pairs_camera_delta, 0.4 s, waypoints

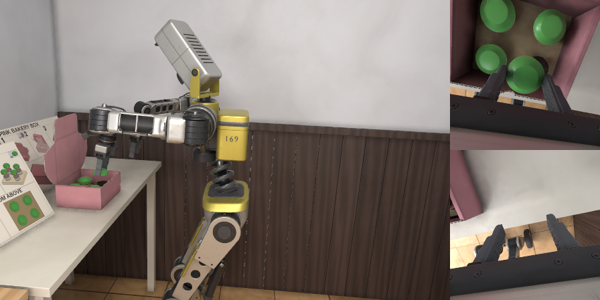R -417 13 1753, -24 94 25, 8 -24 97, 67. L -505 83 1556, -25 94 25, 6 -24 97, 57. Base. Camera 602, 4 -97 -24

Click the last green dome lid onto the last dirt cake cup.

R: position x=+1 y=+0 z=+0 rotation rx=-0.1 ry=+0.0 rz=+0.0 | L: position x=+4 y=-5 z=+28 rotation rx=+0.2 ry=+0.1 rz=+0.2 grip=-13 | base forward=+0 left=+0 turn_left=+0.0
